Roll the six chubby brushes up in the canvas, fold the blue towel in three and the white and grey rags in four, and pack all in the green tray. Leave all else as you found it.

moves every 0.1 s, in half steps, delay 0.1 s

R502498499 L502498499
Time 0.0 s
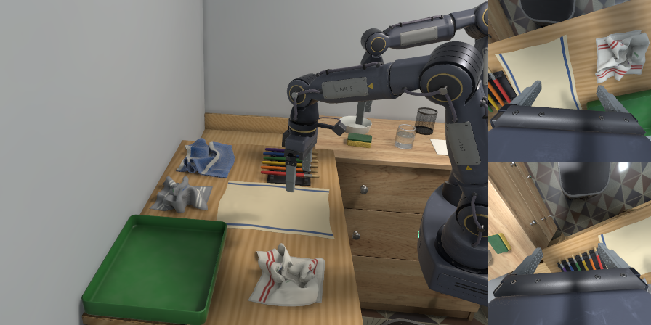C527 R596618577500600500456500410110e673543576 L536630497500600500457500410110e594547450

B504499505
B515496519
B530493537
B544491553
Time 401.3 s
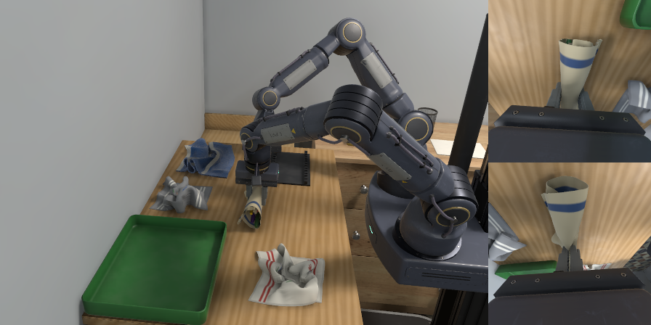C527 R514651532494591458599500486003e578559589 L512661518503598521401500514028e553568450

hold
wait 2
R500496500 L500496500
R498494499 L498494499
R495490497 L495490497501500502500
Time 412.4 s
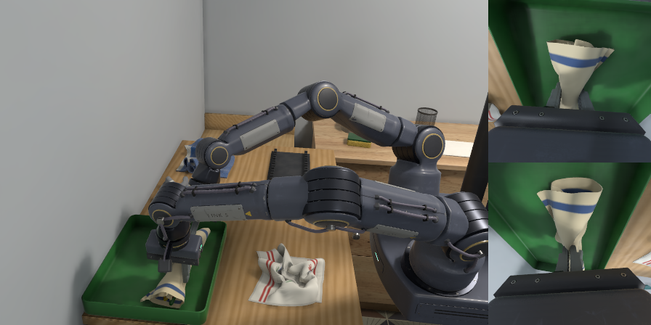C527 R467658462472588461596524486003e550587523 L465668448499598521401496514028e538590412

hold
L502498501500500500514
R503502503
hold
R503504503
R502506501
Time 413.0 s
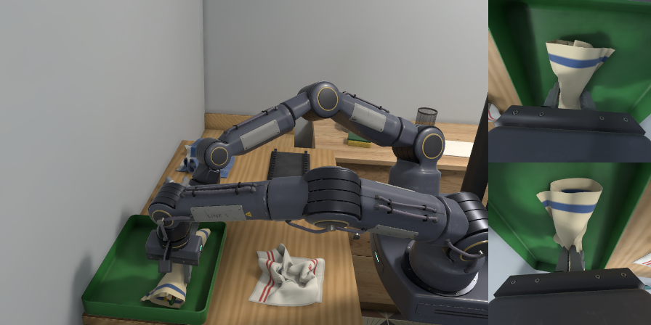C527 R467658463472588461596524486003e550587523 L465668448499598521401496514041e538590412

R502504501
R502502501
hold
hold
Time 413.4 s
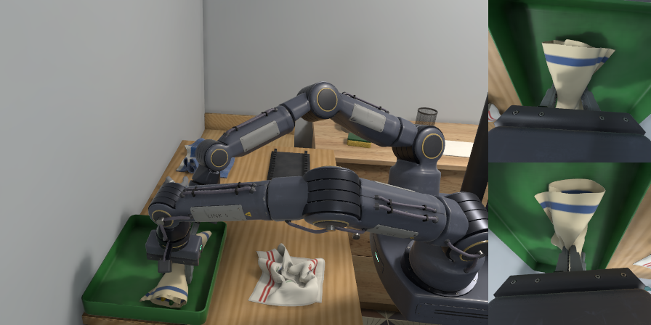C527 R467659463472588461596524486003e549587523 L465668448499598521401496514042e538590412

hold
hold
hold
hold
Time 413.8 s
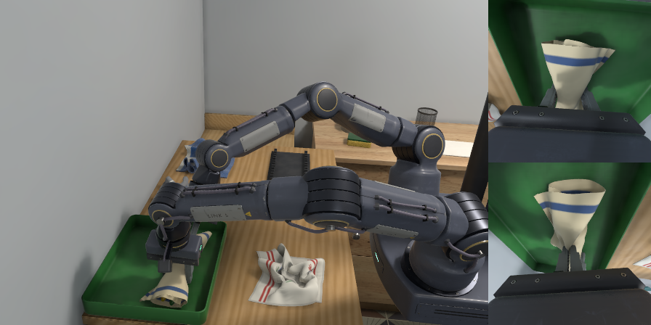C527 R467659463472588461596524486003e549587523 L465668448499598521401496514042e538590412

hold
hold
hold
L502498501500502500512
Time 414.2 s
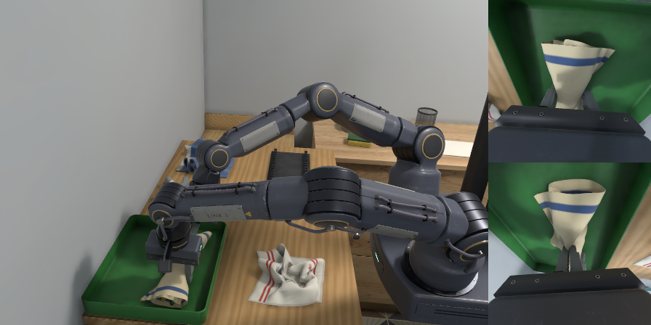C527 R467659463472588461596524486003e549587523 L465668448499598521401496514042e538590412

R502500501
R503504503 L502498501500500500500
R503506503
R501504504
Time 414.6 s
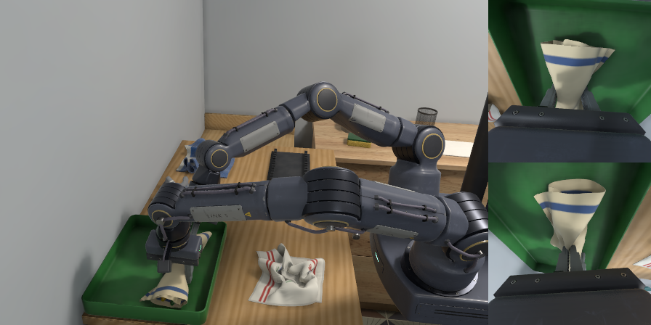C527 R467660463472588461596524486003e549587523 L465668448499598521401496514048e538590412

hold
R502498501
hold
R502498501
